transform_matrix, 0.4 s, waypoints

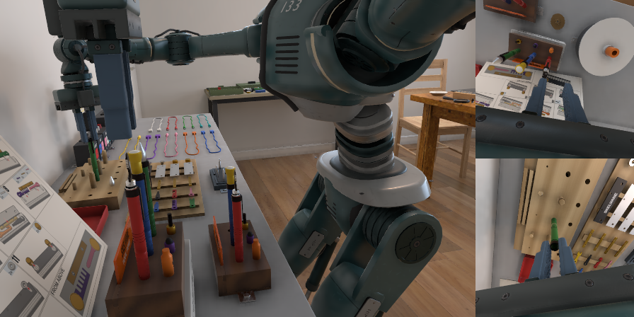R 560 -213 154, -4 5 -100, -84 -54 1, 14. L 379 358 291, 1 -2 -100, 0 100 -2, 27. Base. Camera 320 699 354, -14 -94 -30, -99 16 -5
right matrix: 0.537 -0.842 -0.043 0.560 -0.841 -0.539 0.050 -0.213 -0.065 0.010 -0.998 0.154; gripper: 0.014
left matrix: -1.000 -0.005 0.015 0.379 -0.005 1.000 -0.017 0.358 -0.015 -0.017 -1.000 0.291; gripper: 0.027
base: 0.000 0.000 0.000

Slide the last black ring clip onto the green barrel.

right matrix: 0.539 -0.842 -0.005 0.559 -0.842 -0.539 -0.002 -0.213 -0.001 0.006 -1.000 0.154; gripper: 0.000
